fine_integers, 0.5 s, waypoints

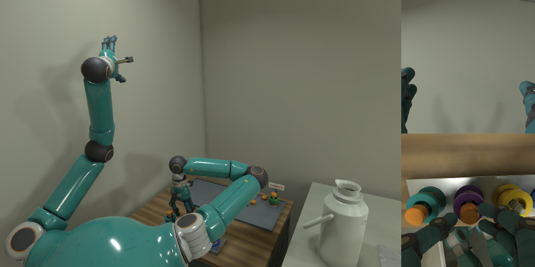R 387 -184 97, 0 0 -100, -54 -84 0, 25, tips 0 -22 146, 12 21 147, -12 20 147. L 462 9 731, 100 2 8, 8 -12 -99, 126, tips 0 75 145, 12 -74 147, -12 -74 147. Base. Camera -484 -263 756, 94 -2 -33, -3 -100 -5
38716,-18409,9679,-30098,8906,92,2529,0,-2195,14559,1151,2058,14658,-1152,2031,14672,46154,943,73061,-12420,10812,-13248,12610,0,7514,14544,1151,-7408,14653,-1152,-7409,14653,0,0,0

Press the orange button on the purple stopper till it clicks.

38711,-18526,11016,-30094,8909,88,1012,0,-1139,14559,1152,1999,14659,-1152,1068,14679,46138,947,73067,-12420,10815,-13247,12610,0,7514,14544,1152,-7410,14652,-1151,-7410,14652,0,6,1
